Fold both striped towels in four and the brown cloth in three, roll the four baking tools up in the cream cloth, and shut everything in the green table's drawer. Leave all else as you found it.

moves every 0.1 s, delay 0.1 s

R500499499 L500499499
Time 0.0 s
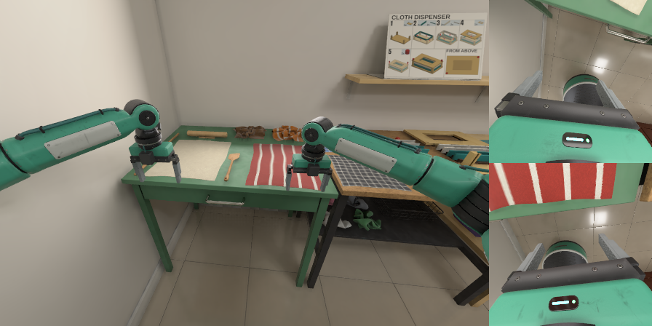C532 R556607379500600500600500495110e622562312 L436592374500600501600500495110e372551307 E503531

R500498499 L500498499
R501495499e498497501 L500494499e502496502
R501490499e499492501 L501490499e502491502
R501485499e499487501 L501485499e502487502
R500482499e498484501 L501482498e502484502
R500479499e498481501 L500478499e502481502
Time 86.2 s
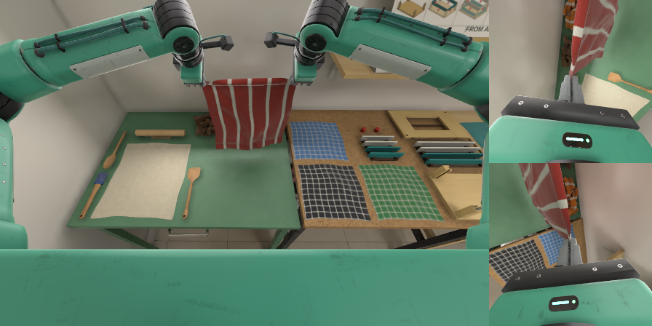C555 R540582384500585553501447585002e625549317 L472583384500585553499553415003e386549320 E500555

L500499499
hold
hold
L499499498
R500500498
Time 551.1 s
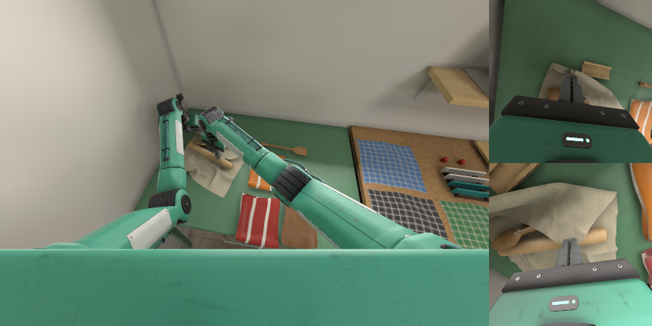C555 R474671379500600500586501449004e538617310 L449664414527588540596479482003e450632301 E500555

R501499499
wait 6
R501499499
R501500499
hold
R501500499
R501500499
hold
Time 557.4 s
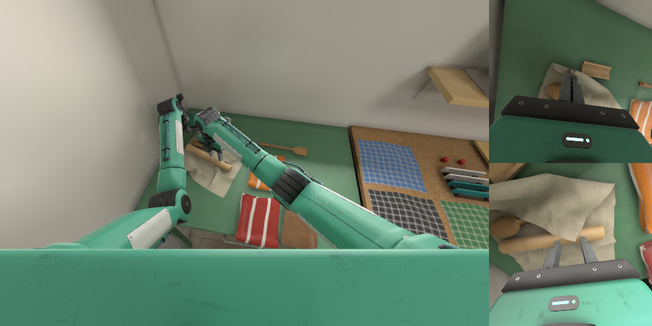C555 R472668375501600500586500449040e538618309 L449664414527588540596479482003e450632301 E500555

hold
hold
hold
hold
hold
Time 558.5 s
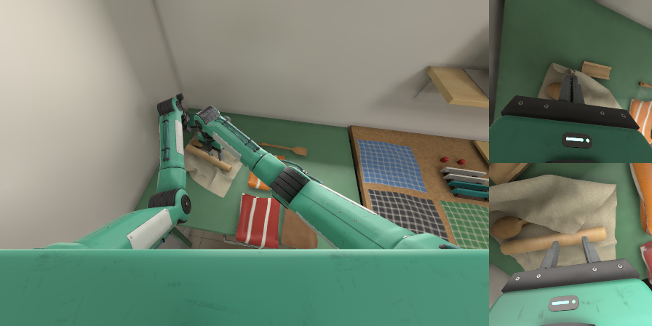C555 R471668377501600500586499449046e536616310 L449664414527588540596479482003e450632301 E500555

R498500511
R498500512
R499501511
R500505507
R500509502
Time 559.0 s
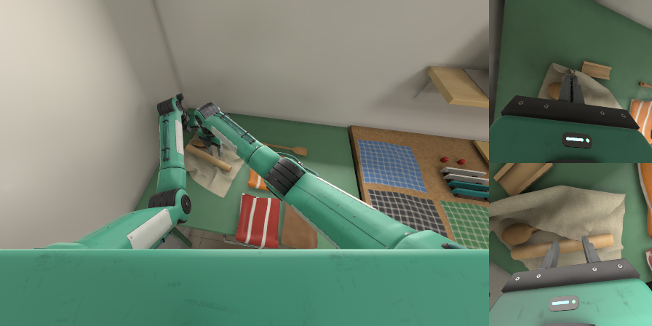C555 R470669383500600499586500449046e532610313 L449664414527588540596479482003e450632301 E500555

R501510499
R502508499e499495503
R502506498e500494504
R502504499e500494504
hold
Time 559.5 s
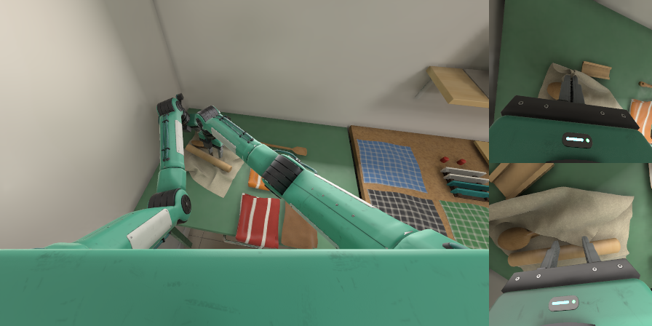C555 R470674383500600500586500449046e531609313 L449664414527588540596479482003e450632301 E500555

hold
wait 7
R501499498
hold
R502500498
R502501498
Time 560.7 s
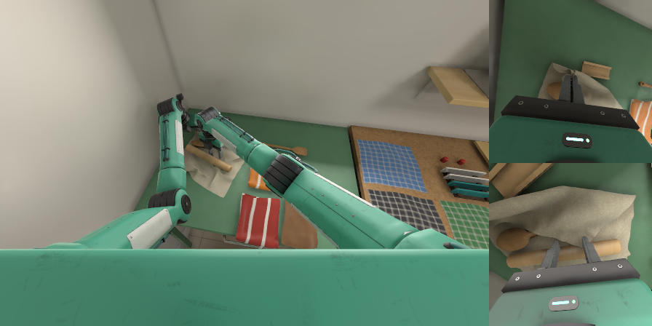C555 R470675383500600500586500449046e532609313 L449664414527588540596479482003e450632301 E500555

R501502499
R501503499
R501503499
R502503498
R501503498
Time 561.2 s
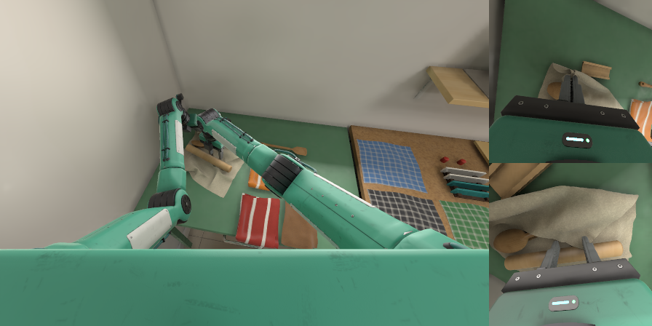C555 R470677383500600500586500449046e531608313 L449664414527588540596479482003e450632301 E500555

R502503499
R501501499
R501500499
hold
hold
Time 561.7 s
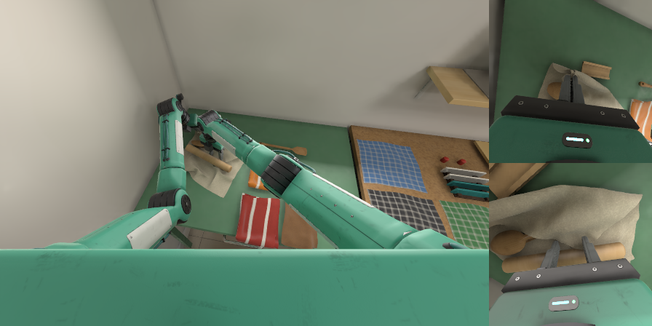C555 R470679383500600500586500449046e530608313 L449664414527588540596479482003e450632301 E500555

hold
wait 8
R502499498500500500497
hold
hold
R501498499501500500497
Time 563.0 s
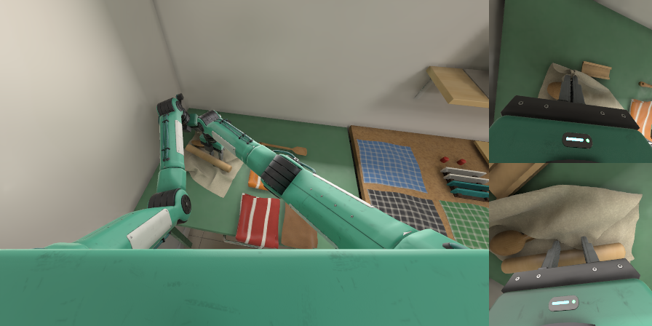C555 R470679383500600500586500449043e530608313 L449664414527588540596479482003e450632301 E500555

hold
R501499498500500500497
hold
R501498499500500501497
hold
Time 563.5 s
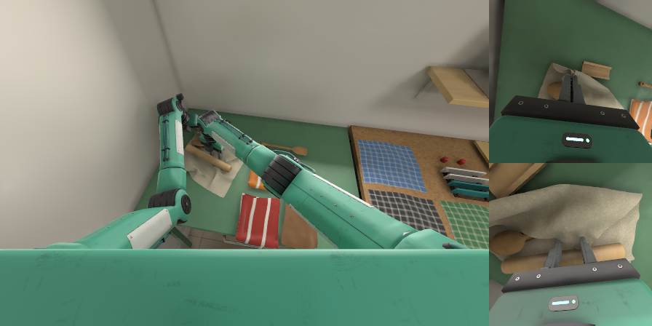C555 R470679383500600500586500449037e530608313 L449664414527588540596479482003e450632301 E500555

R502499498500500500497
R501499498
R501498498500500500497
hold
R501499499500500500497
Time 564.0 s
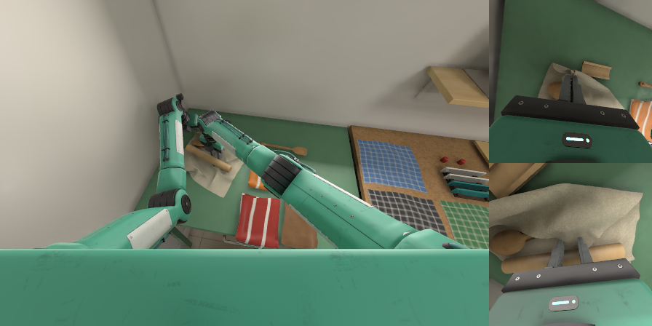C555 R470679383500600500586500449028e530608313 L449664414527588540596479482003e450632301 E500555

R501499499
R501498498500500500497
hold
R502499498501500500497
hold
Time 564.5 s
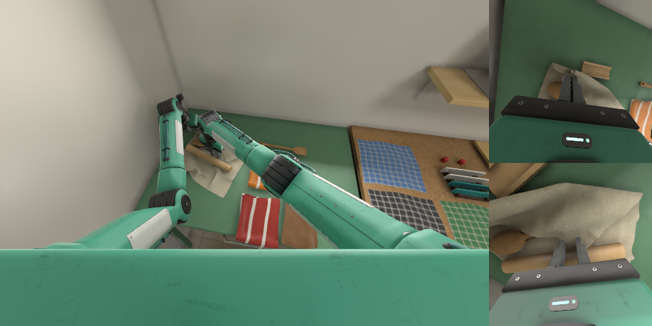C555 R470679383500600500586500449019e530609313 L449664414527588540596479482003e450632301 E500555

R501499499500500500497
R501498499
R501498499500500500497
hold
R501498498500500501497
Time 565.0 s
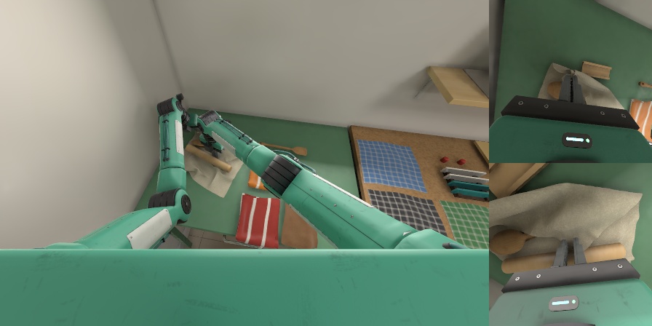C555 R470679383500600500586500449013e530608313 L449664414527588540596479482003e450632301 E500555

R501498498
R501499499500500500497
hold
R501498498500499500497
hold
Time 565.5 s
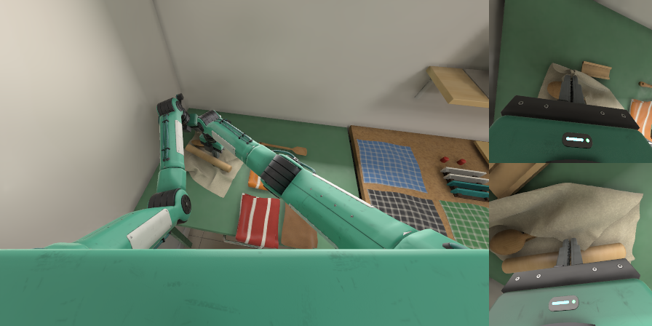C555 R470679384500600500586500449003e530608313 L449664414527588540596479482003e450632301 E500555

hold
hold
hold
hold
hold
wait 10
